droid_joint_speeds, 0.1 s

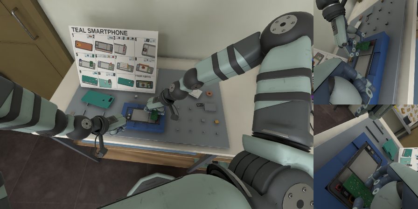R joints 123 34 30 122 10 5 -76, 425 -111 55, -2 -5 -100, 49 87 -5, 15, tips 15 20 91, 14 58 92, 6 37 54, -8 36 48. L joints 138 -4 6 133 -30 17 -58, 373 46 86, 1 -1 -100, -46 89 -1, 0, tips 18 -37 67, 14 -40 104, 5 -36 62, -8 -33 56. Torso joints 759. Base. Head -18 57. Camera 121 -22 629, 51 -16 -84, -31 -95 0

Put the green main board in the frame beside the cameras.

[-0.10, -0.16, 0.07, -0.07, -0.03, -0.03, -0.02, 1.00, 0.000, 0.000, 0.000, 0.000, 0.000, 0.000, 0.000, 0.000, 0.000, 0.000, 0.000, 0.000, 0.00, 0.01, -0.01, 0.00, 0.00, 0.00, -0.01, 1.00, 0.000, 0.000, 0.000, 0.000, 0.000, 0.000, 0.000, 0.000, 0.000, 0.000, 0.000, 0.000, 0.000, 0.000, 0.000, 0.00, 0.00, 0.00]
